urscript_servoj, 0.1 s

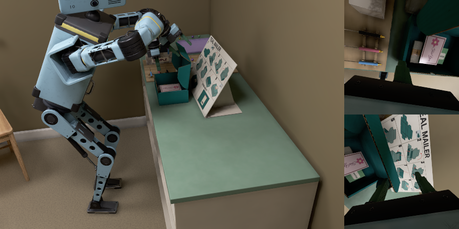R joints 139 30 -93 112 69 -81 -11, 564 -80 279, 66 8 -75, 74 7 67, 70. L joints 116 35 -88 124 80 -85 96, 423 86 103, 15 -11 -98, 10 -99 12, 0. Torso joints 384. Base. Camera 528 -1727 918, -2 85 -53, 100 0 -5
servoj([2.4311, 0.5286, -1.6152, 1.9512, 1.2019, -1.4058, -0.1994]) # right
rq_move(93) # right
servoj([2.0190, 0.6033, -1.5415, 2.1618, 1.3896, -1.4855, 1.6718]) # left
rq_move(255) # left
set_torso([0.384])
set_base([0.000, 0.000, 0.0000])

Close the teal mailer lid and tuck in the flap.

servoj([2.4706, 0.4834, -1.5968, 1.8072, 1.4051, -1.4425, -0.3307]) # right
servoj([2.0583, 0.7531, -1.4720, 2.2292, 1.4846, -1.4682, 1.5617]) # left
set_base([0.000, 0.000, -0.0001])
